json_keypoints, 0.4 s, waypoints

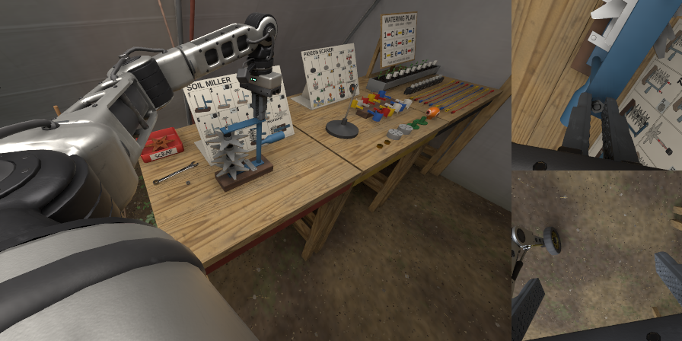R 160 -553 1091, 0 0 -100, 0 -100 0, 110. L 511 417 1023, 0 0 -100, -1 100 0, 12. Base. Head 42 43. Camera 101 56 1298, 54 50 -68, 68 -74 0
{"right": {"points": [160.2, -553.3, 1210.6, 160.2, -488.3, 1090.6, 160.2, -618.3, 1090.6]}, "left": {"points": [511.3, 416.9, 1143.1, 511.2, 433.4, 1023.1, 511.6, 401.3, 1023.0]}, "base": [0.0, 0.0, 0.000], "head": [0.742, 0.748]}

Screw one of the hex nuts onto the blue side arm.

{"right": {"points": [160.2, -553.2, 1210.7, 160.1, -488.3, 1090.6, 160.2, -618.3, 1090.7]}, "left": {"points": [511.2, 417.0, 1143.4, 510.9, 438.6, 1023.5, 511.5, 396.4, 1023.3]}, "head": [0.740, 0.748]}
